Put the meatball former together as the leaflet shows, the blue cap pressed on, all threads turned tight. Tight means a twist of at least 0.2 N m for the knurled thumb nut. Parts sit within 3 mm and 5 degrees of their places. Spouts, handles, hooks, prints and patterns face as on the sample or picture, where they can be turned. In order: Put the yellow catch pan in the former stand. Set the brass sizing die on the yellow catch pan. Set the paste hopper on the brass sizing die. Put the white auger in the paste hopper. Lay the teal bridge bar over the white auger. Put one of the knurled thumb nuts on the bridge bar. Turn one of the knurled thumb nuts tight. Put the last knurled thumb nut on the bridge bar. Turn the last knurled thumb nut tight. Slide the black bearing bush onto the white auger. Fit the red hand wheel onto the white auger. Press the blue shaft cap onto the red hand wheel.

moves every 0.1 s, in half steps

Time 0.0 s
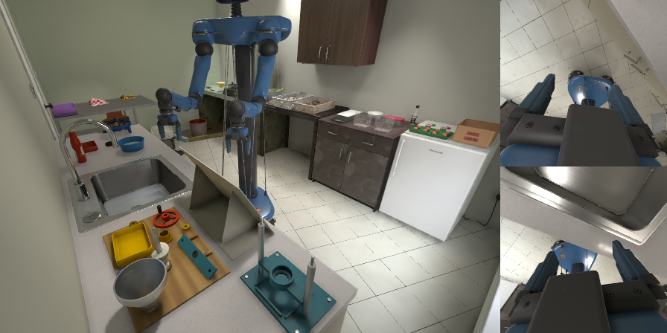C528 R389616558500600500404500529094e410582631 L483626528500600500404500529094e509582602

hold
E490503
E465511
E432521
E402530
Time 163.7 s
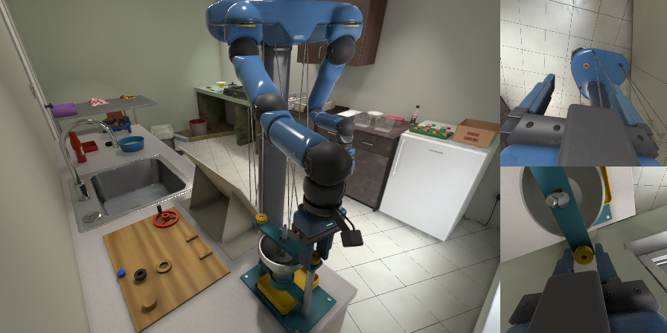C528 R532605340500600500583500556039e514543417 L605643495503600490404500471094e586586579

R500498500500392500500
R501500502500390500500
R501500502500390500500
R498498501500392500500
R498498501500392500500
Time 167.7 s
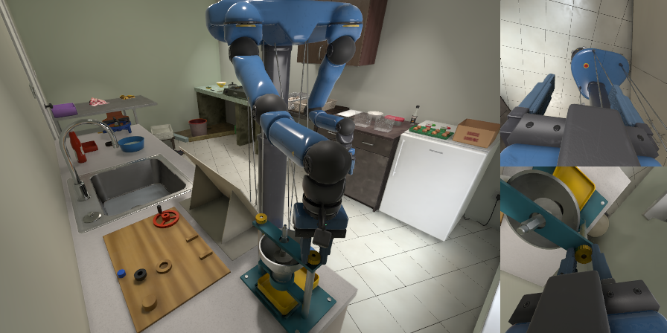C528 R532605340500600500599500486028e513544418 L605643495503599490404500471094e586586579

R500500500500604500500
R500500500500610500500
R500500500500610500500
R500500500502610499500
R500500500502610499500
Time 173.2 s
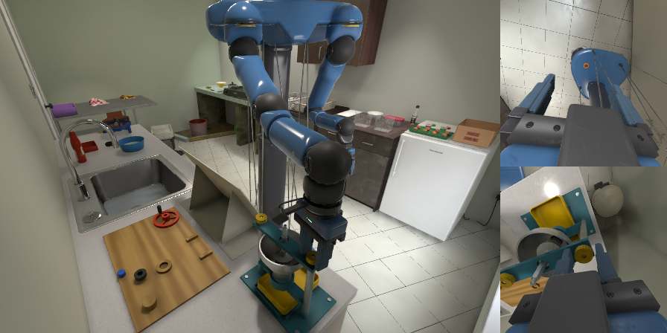C528 R532605340500600500555500416039e514543417 L605643495503600490404500471094e586586579

R500500500500392500500
R500500500500390500500
R498500501500390500500
R500500500500398500500
R500498500500438500500
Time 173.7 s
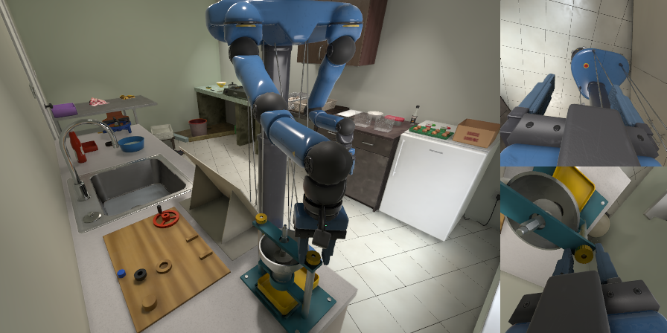C528 R532605340500600500600500498039e514543417 L605643495503600490404500471094e586586579

R500498500499478498500
hold
R500500500500500500494
hold
R500498500500502500494
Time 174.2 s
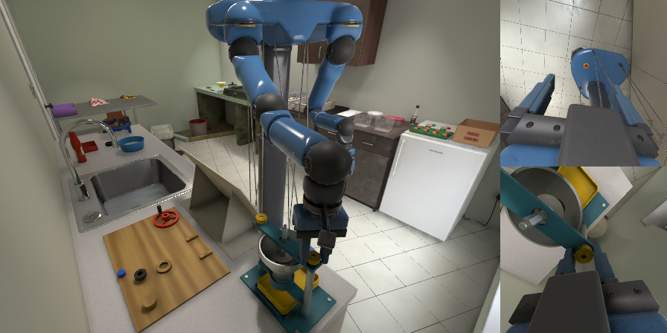C528 R532605340500600500600500502033e514543417 L605643495503599490404500471094e586586579

R500498500500502500494
hold
R501500502500500500494
hold
R501500502500500500494
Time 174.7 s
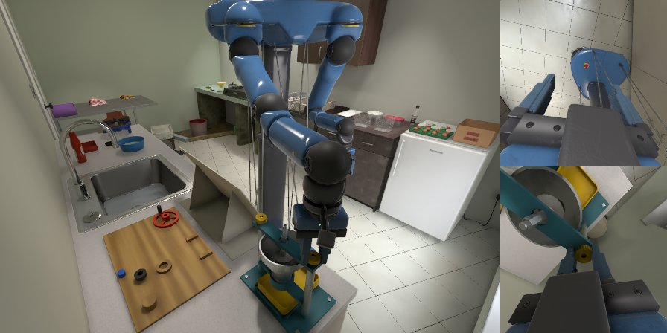C528 R532605340500600500600500502028e514543418 L605643495503600490404500471094e586586579

R501500502500508500500
R501500502500546500500
R501500502500586500500
R501500502500604500500
R501500502500610500500
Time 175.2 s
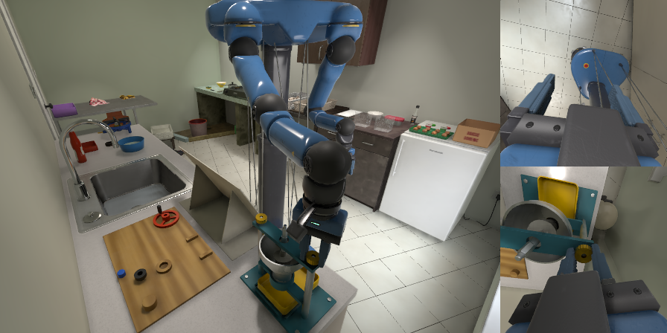C528 R532605340500600500581500441028e514544418 L605643495503600490404500471094e586586579

R501500502500610500500
R501500502500610500500
R501500502500610500500
R501500502500610500500
R500500500500608500500
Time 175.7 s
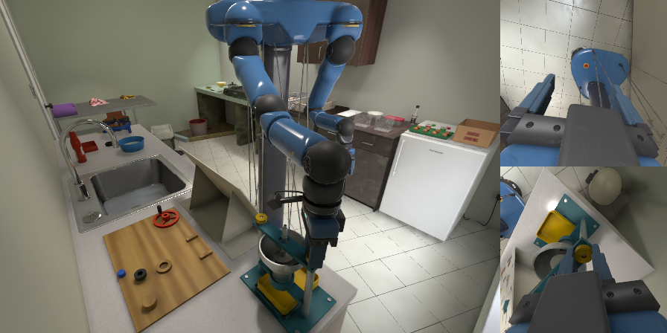C528 R532605340500600500489500401028e514544418 L605643495503600490404500471094e586586579

R500500500500608500500
R500500500500610500500
R500500500500610500500
R500500500500610500500
R500500500500610500500
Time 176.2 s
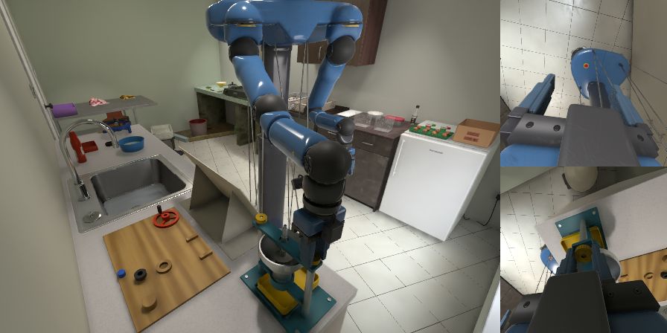C528 R532605340500600500408500460028e514544418 L605643495503599490404500471094e586586579

R500500500500608500500
R500500500500608500500
R500500500500610500500
R500500500500610500500
R500500500500610500500
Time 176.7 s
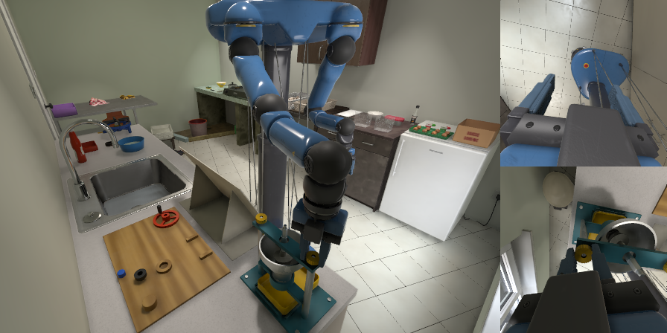C528 R532605340500600500419500559028e514544418 L605643495503599490404500471094e586586579

R500500500500610500500
R500500500500610500500
R500500500500610500500
R500500500500608500500
R500500500500608500500
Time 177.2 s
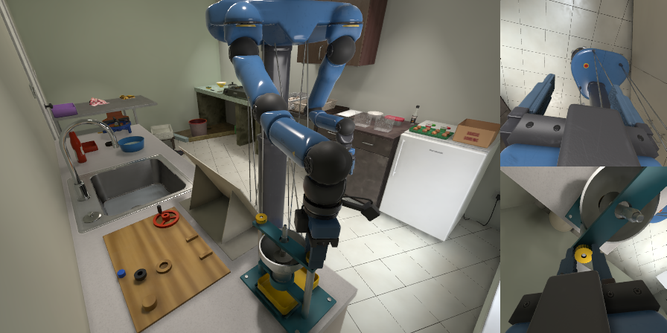C528 R532605340500600500510500600028e514543418 L605643495503599490404500471094e586586579

R498500501500610500500
R498500501500610500500
R498500501500610500500
R500500500500602500510
R500500500500564500500
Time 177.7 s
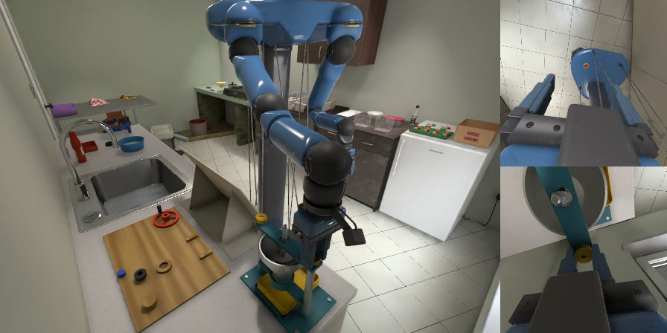C528 R532605340500600500588500547029e514543417 L605643495503599490404500471094e586586579

hold
R500500500
hold
hold
R501500502500454500500
R501498502500408500500
